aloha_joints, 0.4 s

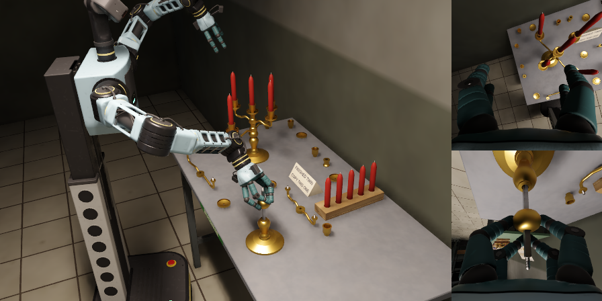R joints 89 59 -117 103 39 -73 24, 539 -394 937, 44 -49 -75, 77 64 3, 32, tips 18 -23 130, 19 25 131, -19 5 130, -19 -4 130. L joints 149 70 -117 116 96 -92 130, 462 319 1261, 45 10 -88, 0 -99 -11, 112, tips 19 66 131, 19 -66 131, -19 -66 131, -19 66 131. Torso joints 769. Base. Camera 367 -1599 1828, 4 87 -50, 99 -9 -7
[2.597, 1.221, -2.046, 2.023, 1.680, -1.603, 2.274, 1.00, 0.019, 0.066, 0.131, 0.019, -0.066, 0.131, -0.019, -0.066, 0.131, -0.019, 0.066, 0.131, 1.558, 1.036, -2.040, 1.804, 0.680, -1.272, 0.414, 0.28, 0.018, -0.023, 0.130, 0.019, 0.025, 0.131, -0.019, 0.005, 0.130, -0.019, -0.004, 0.130, 0.769, 0.000, 0.000, 0.000]

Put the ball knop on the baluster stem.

[2.597, 1.223, -2.045, 2.024, 1.680, -1.603, 2.273, 1.00, 0.019, 0.066, 0.131, 0.019, -0.066, 0.131, -0.019, -0.066, 0.131, -0.019, 0.066, 0.131, 1.467, 0.972, -2.076, 1.713, 0.617, -1.194, 0.498, 0.15, 0.018, 0.005, 0.117, 0.019, -0.021, 0.103, -0.019, -0.032, 0.098, -0.019, 0.032, 0.098, 0.769, 0.000, 0.000, 0.000]
